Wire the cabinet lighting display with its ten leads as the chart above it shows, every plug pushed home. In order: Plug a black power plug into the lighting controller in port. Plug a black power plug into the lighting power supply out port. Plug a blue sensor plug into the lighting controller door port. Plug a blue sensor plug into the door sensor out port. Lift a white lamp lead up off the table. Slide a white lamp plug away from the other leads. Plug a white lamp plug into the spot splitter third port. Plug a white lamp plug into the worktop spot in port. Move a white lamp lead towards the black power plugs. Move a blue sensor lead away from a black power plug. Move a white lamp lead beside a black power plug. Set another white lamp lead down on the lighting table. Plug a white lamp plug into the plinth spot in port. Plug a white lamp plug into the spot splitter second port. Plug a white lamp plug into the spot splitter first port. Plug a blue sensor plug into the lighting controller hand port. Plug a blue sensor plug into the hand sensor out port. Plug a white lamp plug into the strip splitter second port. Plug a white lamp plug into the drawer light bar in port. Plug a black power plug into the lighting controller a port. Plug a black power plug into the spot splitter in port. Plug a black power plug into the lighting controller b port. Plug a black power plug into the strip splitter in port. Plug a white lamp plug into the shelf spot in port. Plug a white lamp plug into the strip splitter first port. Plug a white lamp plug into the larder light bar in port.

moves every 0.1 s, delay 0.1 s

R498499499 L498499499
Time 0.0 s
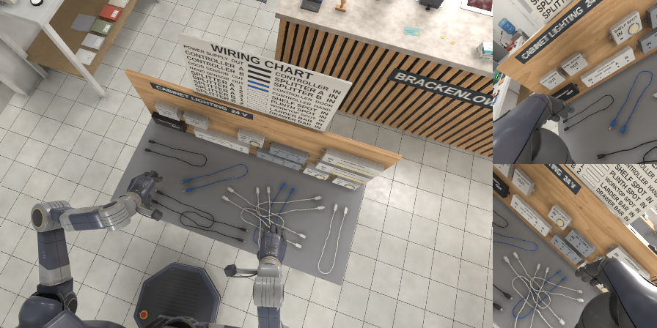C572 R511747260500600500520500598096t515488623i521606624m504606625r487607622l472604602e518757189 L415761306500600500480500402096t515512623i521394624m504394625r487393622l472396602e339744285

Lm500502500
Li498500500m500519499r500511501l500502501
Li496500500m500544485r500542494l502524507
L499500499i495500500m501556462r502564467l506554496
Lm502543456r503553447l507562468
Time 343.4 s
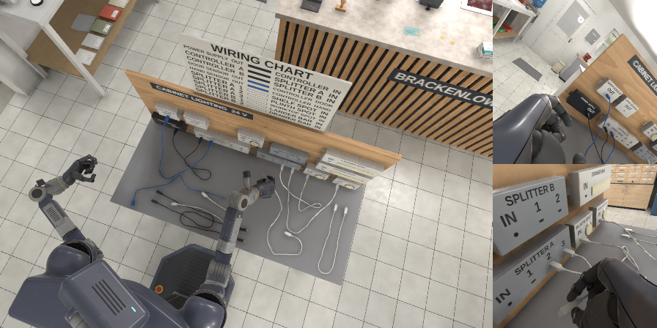C572 R520830341510577563599500484000t506540621i519558624m507545563r490543556l478542551e468819241 L339806343599514500500500400025t516481607i517426608m506456574r490460566l479461560e335816258

R506499517500515500500
R507500518500511500500
R506501515500507500500
R505500512t511519492i496480491
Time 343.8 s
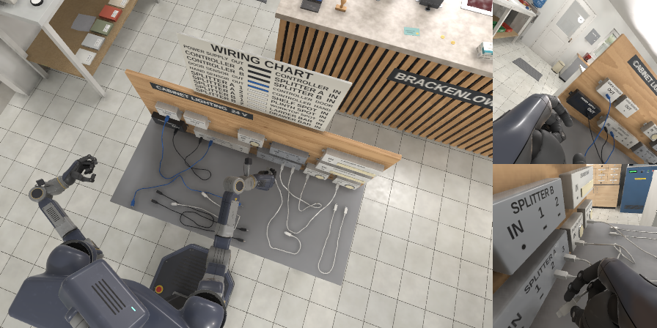C572 R523830349522577560594500467000t506543621i524556624m507545563r490543556l478542551e469813253 L339807344599514500500500400025t516481607i517426608m506456574r490460566l479461560e335816258

R504500506
R502499501
Rt513521492i503476489
R500499499
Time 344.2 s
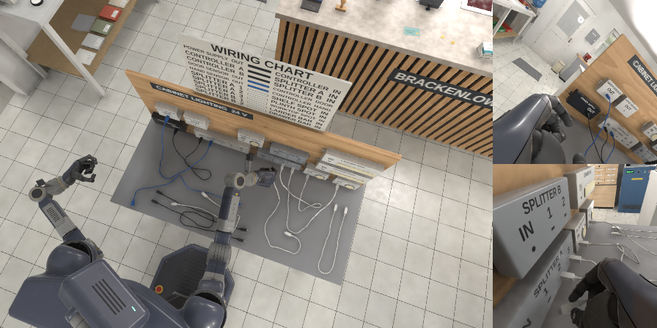C572 R524830351522577560594500466000t506540622i516558625m507545563r490543556l478542551e469812255 L339806343599514500500500400025t516481607i517426608m506456574r490460566l479461560e335816258

hold
Rt510524490
hold
hold
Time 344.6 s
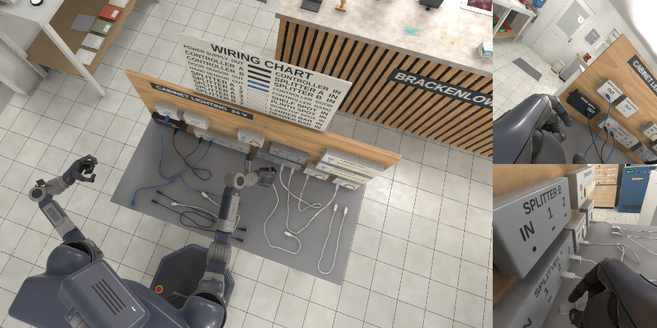C572 R524830351522577560594500466000t506539622i516558625m507545563r490543556l478542551e469812255 L339806343599514500500500400025t516481607i517426608m506456574r490460566l479461560e335816258

R498503493t508524490
R493507486500502500500
R487512478500503500500
R484516471501504500500
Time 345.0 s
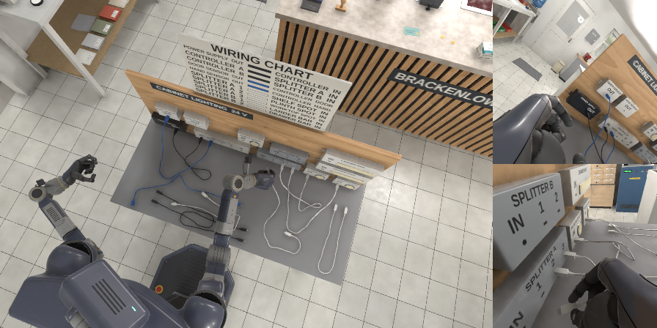C572 R521834346523577560593500464000t504539622i516557625m507545563r490543556l478542551e468815250 L339806343599514500500500400025t516481607i517426608m506456574r490460566l479461560e335816258

R484519470501504500500
R486521473500504500500
R490521482500503500500
R496520491500502500500
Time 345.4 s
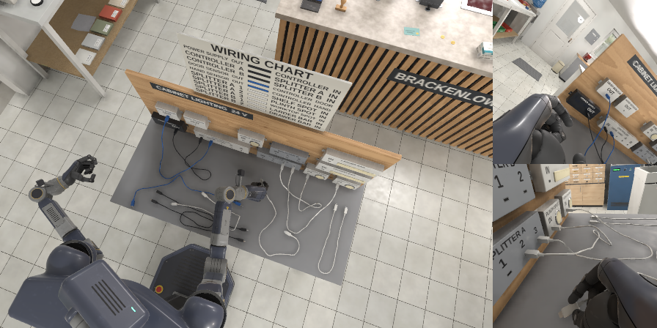C572 R514842335527576559591500459000t502540621i516556624m507545563r490543556l478542551e465819240 L339806343599514500500500400025t516481607i517426608m506456574r490460566l479461560e335816258

R499517497
R500511499t511522492i504480491
R500507499t506511497i502490496
Rt500499500i500499500
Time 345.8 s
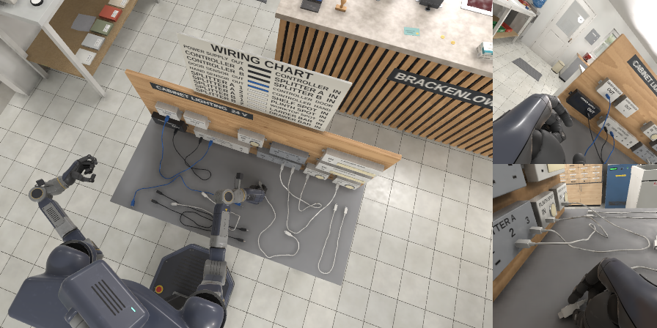C572 R514846335527576560591500458000t502540621i516556624m507545563r490543556l478542551e465820239 L339806343599514500500500400025t516481607i517426608m506456574r490460566l479461560e335816258

Rt500498500i500501500
Rt499496500i499501499
Rt499494501i500501499
Rt503487502i500506499m500499503r500498502l500499502
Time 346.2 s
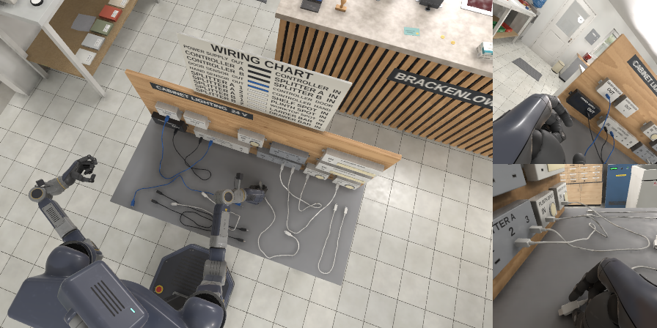C572 R514847335527576559591500458000t503540620i516561625m507545563r490543556l478542551e465820239 L339806343599514500500500400025t516481607i517426608m506456574r490460566l479461560e335816258

Rt508484504i499508500m500497504r500499504l501498503
Rt512481504i499509500m500500505r500498507l501498505
Rt511483504i499503501m500500506l500499503
Rt508486502i500501501m500500506r500500504
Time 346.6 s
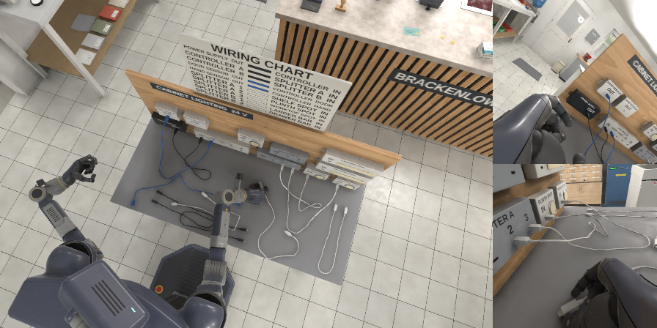C572 R514848335527576559591500458018t516524624i515570625m507544568r490541562l478540556e465820239 L339807344599514500500500400025t516481607i517426608m506456574r490460566l479461560e335816258

R500495498t505490501i500500501m500500502r500500502l500500502
R500488498t499501499i500501500m500500502r500500502
R498485498t496506499m500500502r500500502
R493488498r500500502l501500502
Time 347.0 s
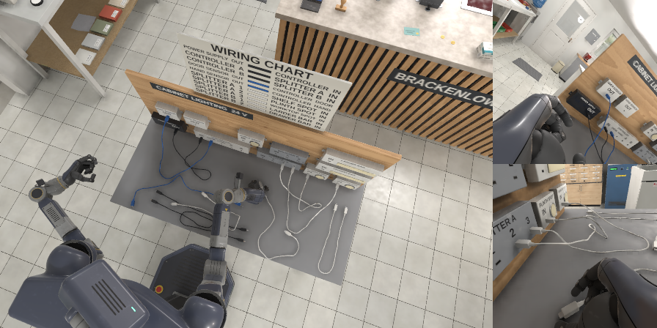C572 R513844334527576559591500458023t518519625i515570625m507543572r490541565l478540557e465820239 L339806343599514500500500400025t516481607i517426608m506456574r490460566l479461560e335816258

R492493498t497504500r500499501
Rt499502500m499501501r500499501
R500499499l500500501
hold
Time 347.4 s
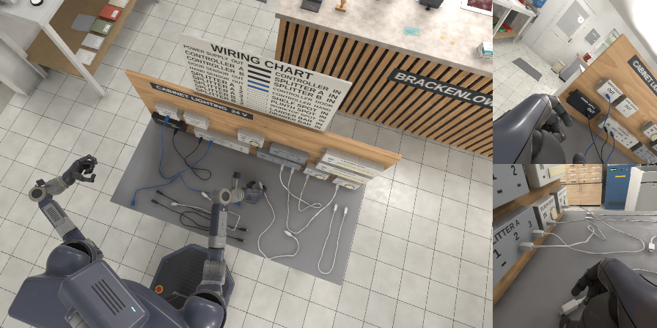C572 R511842334527576559591500458019t515523624i515571625m506543574r490540566l479539559e465820239 L339806343599514500500500400025t516481607i517426608m506456574r490460566l479461560e335816258

hold
R502499497500497500500
R504498494500491500500
R505498494500485500500
R504498495500482500500
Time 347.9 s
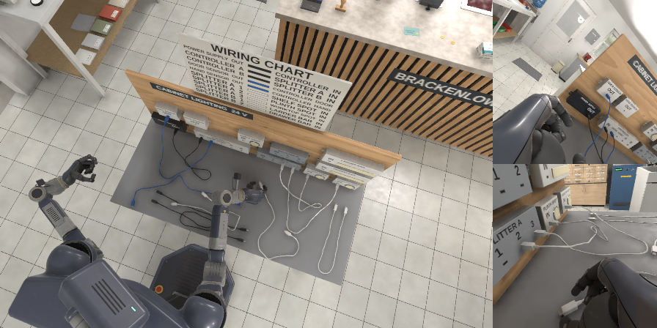C572 R512842333521577561594500467019t515523624i515571625m506543574r490540566l478539559e465821234 L339807344599514500500500400025t516481607i517426608m506456574r490460566l479461560e335816258

R503499496500481500500
R504500497500481500500
R504500498501481500500
R503499498501480500500
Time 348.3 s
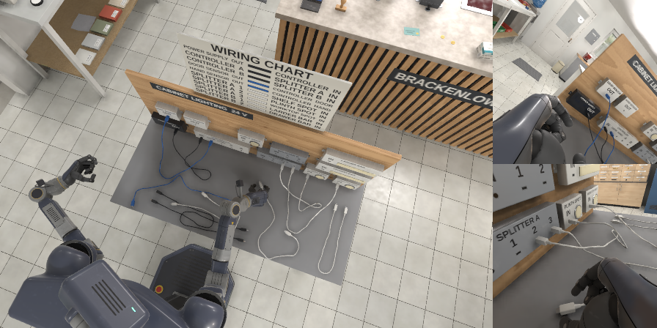C572 R513842332503577564600500495019t515523624i515571625m506543574r490540566l478539559e466823225 L339806343599514500500500400025t516481607i517426608m506456574r490460566l479461560e335816258

R503499497500480500500
R504499497500481500500
R504500497500482500500
R503501497500484500500
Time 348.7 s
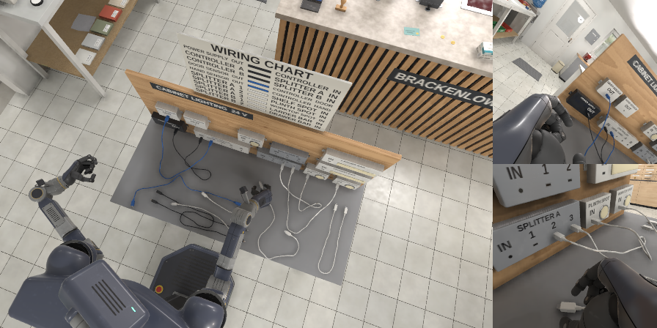C572 R513842332484577562597500524019t515523624i515571625m506543574r490540566l478539559e467824222 L339806343599514500500500400025t516481607i517426608m506456574r490460566l479461560e335816258

R502501497500489500500
hold
hold
R501501499
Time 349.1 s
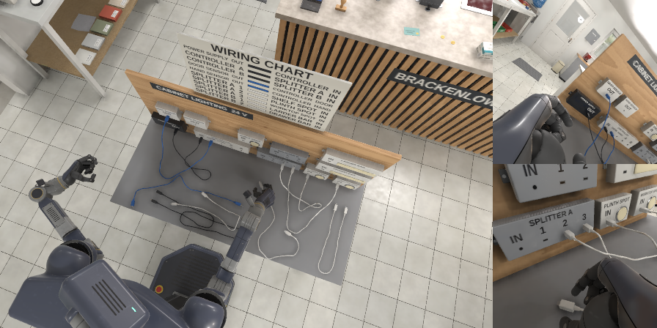C572 R513842331476577560593500537019t515523624i515571625m506543574r490540566l478539559e468824222 L339806343599514500500500400025t516481607i517426608m506456574r490460566l479461560e335816258

R504503503
R507506506
R505509504t500506499i500493499r500500499
R502511501t500503500i500497500r501500500
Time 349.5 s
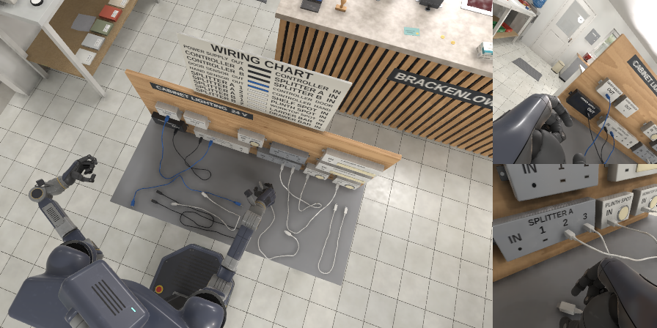C572 R515844333476577559593500537019t515523624i515571625m506543574r490540566l478539559e468824224 L339806343599514500500500400025t516481607i517426608m506456574r490460566l479461560e335816258

R501510499t500504499i500496499r500500499
R500507499t501511497i502489497m500500498r500500498l501500498
R500504499t500502500i500497500m501500500r499500500l501500500
Rt501508498i501491498m500500499r500500499l500500499
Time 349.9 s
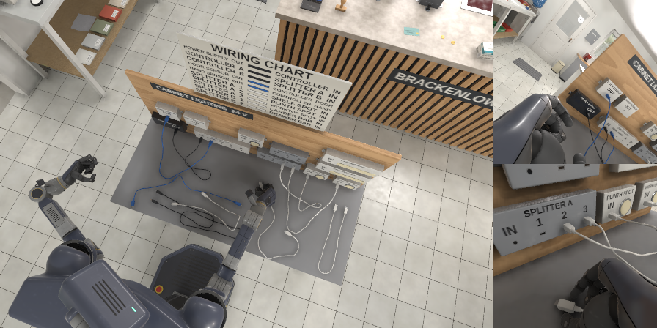C572 R515848333476577560593500537006t516531623i516562624m506543573r490540565l479539559e468824223 L339806343599514500500500400025t516481607i517426608m506456574r490460566l479461560e335816258

Rt501514496i502487496m500500497r500500497l500500497
Rt501518494i503481493r500500497l501500497
Rt501513496i502487496m500500497r500500497
Rt500510497i501490497m500500497r500500497l501501498
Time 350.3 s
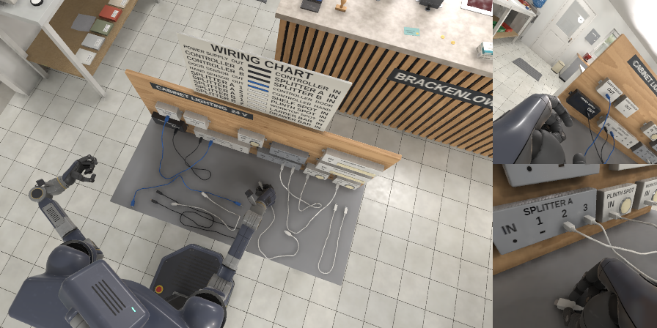C572 R515848333476577560593500537000t516535622i517558623m506544570r490540562l479539556e468824223 L339806343599514500500500400025t516481607i517426608m506456574r490460566l479461560e335816258

Rm500500497l500500498
Rt500512497i501488496m500500497r500500497l500500498
Rt501513496i502487495m500500497r500501497l500500498
Rt501514496i502486495m500500497l500501498
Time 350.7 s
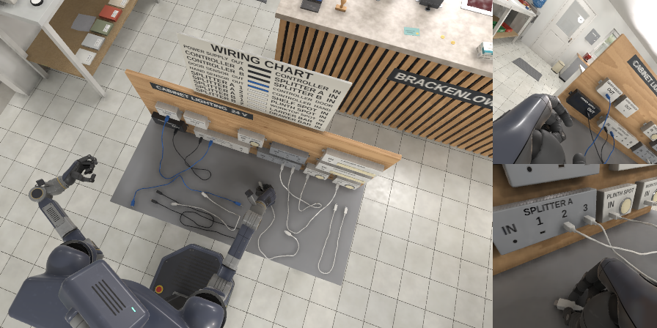C572 R515848333477577560593500537001t516535623i516558624m506544567r490540559l479540554e468824223 L339806343599514500500500400025t516481607i517426608m506456574r490460566l479461560e335816258

R501499499t501516495i502484494m500500497l500501498
R501493499501501500500t501517494i502482493m500501498r500501499
R500485499501503500500t502519493i503481492l500501499
R499480498500509500500t502520492i504479491m500501499r500501499
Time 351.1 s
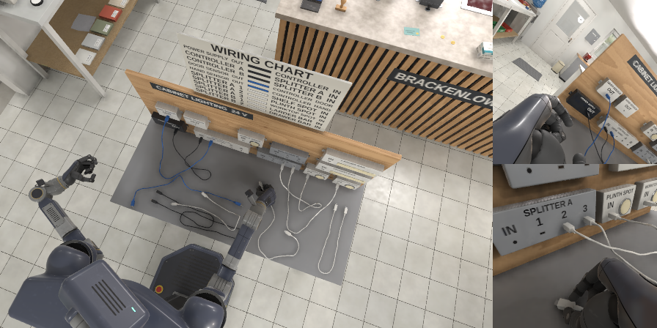C572 R515846333477576560593500536000t516536623i516558624m506544563r490541557l478541552e468824223 L339806343599514500500500400025t516481607i517426608m506456574r490460566l479461560e335816258

R499478498500515500500r499501499
R498478500500517500500t502522491i504478490r499501499
R499479501500517500500t502523490i504478490r499501499
R503481505500518500500t503523491
